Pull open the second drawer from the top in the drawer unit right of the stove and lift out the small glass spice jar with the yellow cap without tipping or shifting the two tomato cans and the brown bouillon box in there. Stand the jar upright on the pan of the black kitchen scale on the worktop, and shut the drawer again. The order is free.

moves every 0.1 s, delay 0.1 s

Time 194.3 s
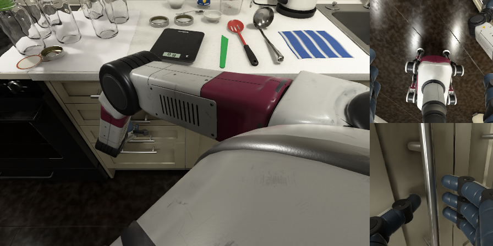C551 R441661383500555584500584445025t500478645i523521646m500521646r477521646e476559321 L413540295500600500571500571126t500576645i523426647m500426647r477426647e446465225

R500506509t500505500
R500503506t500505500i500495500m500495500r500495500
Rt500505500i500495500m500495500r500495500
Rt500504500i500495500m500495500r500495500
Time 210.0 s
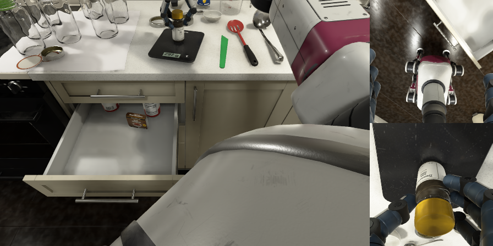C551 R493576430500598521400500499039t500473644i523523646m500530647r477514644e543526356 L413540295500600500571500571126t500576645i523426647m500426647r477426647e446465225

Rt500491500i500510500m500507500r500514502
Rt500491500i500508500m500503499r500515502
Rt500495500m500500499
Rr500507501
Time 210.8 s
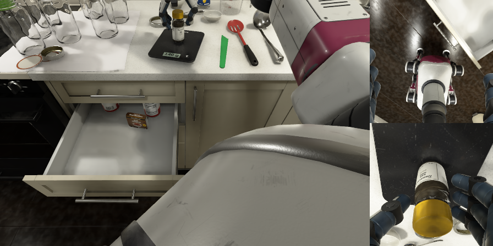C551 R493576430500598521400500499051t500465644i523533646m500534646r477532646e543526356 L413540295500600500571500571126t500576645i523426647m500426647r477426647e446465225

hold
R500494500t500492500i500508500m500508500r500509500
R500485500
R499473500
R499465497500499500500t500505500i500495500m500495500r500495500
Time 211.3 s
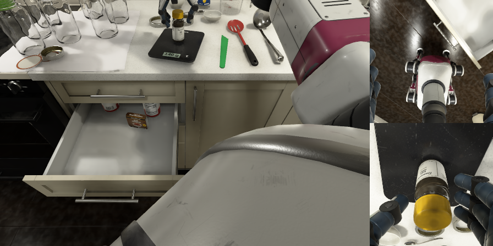C551 R493574430500598521400500499060t500461644i523538646m500538647r477538646e542525356 L413540295500600500571500571126t500576645i523426647m500426647r477426647e446465225

R497470481501494498500t500505500i500495500m500495500r500495500e513489498
R495481464502488495500m500495500e529494498
R495495454502485494500t500505500i500495500m500495500r500495500
R494506450502484494500t500505500i500495500m500495500r500495500
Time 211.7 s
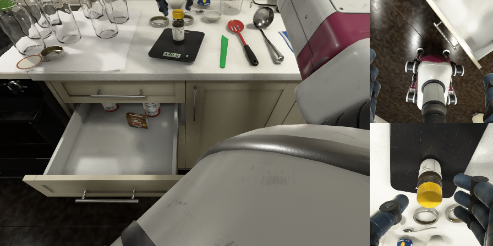C551 R492562422501597523401503491055t500463644i523535646m500536647r477535646e547520355 L413540295500600500571500571126t500576645i523426647m500426647r477426647e446465225

R494517449502484494500i500495500m500495500r500495500
R494523450501485495500t500504500i500495500m500495500r500495500
R494526451500485495500t500504500i500495500m500495500r500495500e516509499
R494527452500485495500t500504500i500495500m500495500r500495500e510509500
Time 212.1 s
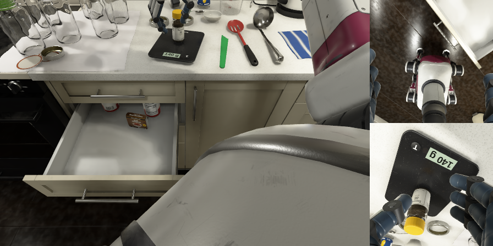C551 R489567401504596528406513469046t500467645i523530646m500530647r477530646e559521354 L413540295500600500571500571126t500576645i523426647m500426647r477426647e446465225

R493528452501486494500t500504500i500495500m500495500r500495500e507508500
R494528452501486494500t500504500i500495500m500495500r500495500e502507501
R494527452501486495500t500504500i500495500m500495500r500495500e499505501
R494528452501486495500t500504500i500495500m500495500r500495500e495505502
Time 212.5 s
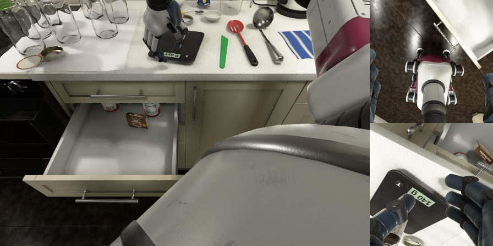C551 R486578381505595531416521450036t500471645i523524646m500525647r477525646e562525354 L413540295500600500571500571126t500576645i523426647m500426647r477426647e446465225

R493527452501485495500t500504500i500495500m500495500r500495500e490505503
R494527451501485495500t500504500i500495500m500495500r500495500e486506504
R494527452501486495500t500504500i500495500m500495500r500495500
R494526453501486495500t500504500i500495500m500495500r500495500
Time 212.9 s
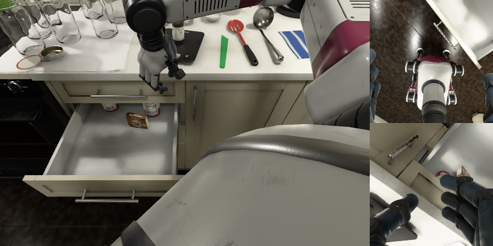C551 R484590361505593535430529434026t500475645i523519646m500519647r477519646e559527355 L413540295500600500571500571126t500576645i523426647m500426647r477426647e446465225

R494526453501486495500t500504500i500495500m500495500r500495500
R494527452501486494500t500504500i500495500m500495500r500495500e464507504
R494527452501486494500t500504500i500495500m500495500r500495500e458510502
R494527453501486495500t500504500i500495500m500495500r500495500e454511499
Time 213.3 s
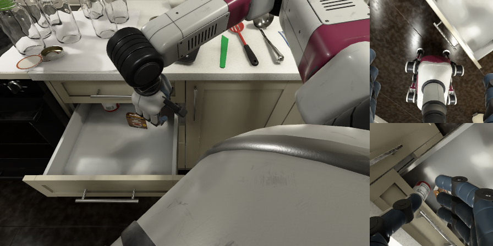C551 R482601340505592539448536423016t500480644i523513647m500513647r477513646e545528356 L413540295500600500571500571126t500576645i523426647m500426647r477426647e446465225

R494526453501486495500t500504500i500495500m500495500r500495500e450513496
R494526453501486495500t500504500i500495500m500495500r500495500e446517492
R494527453501486495500t500504501i500495500m500495500r500495500e444520487
R494527453502486495500t500504501e443523482
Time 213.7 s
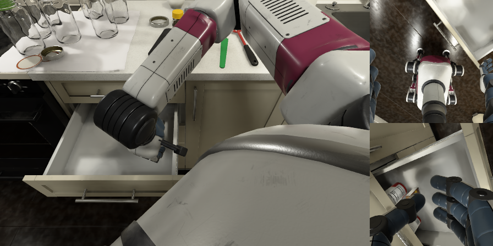C551 R479612320504590543468541415006t500484644i523508647m500508647r477508647e524534355 L413540295500600500571500571126t500576645i523426647m500426647r477426647e446465225

R494527453502486495500t500504500e442523475
R495530455502486495500t500505500e439516468
R495537462504488496500t500506500
R496543470506490496500
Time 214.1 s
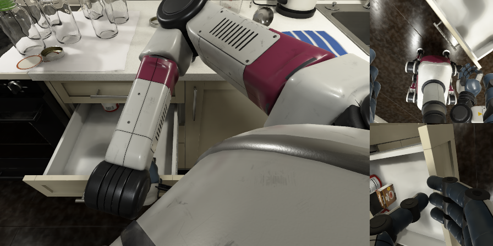C551 R476625301501589546489546412000t500488645i523504647m500505647r477504647e498543344 L413540295500600500571500571126t500576645i523426647m500426647r477426647e446465225

R498548481507494497500t500502499m500499499r500499500e470539468
R499552492508497499500t500504498i500498499m500497499r500498499e482541472
R500553501508498500500e490540476
R500549508508499500500e495535481
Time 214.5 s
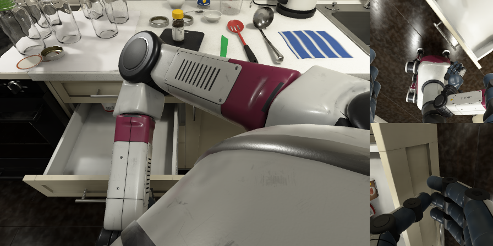C551 R475645292500583556500556417000t500491645i523504647m500506647r477504646e483559329 L413540295500600500570500571126t500576645i523426647m500426647r477426647e446465225

R500536516506500500500e501522492
R500522521504500501500e505508501
R501511520e507499507
R501504515e506497508
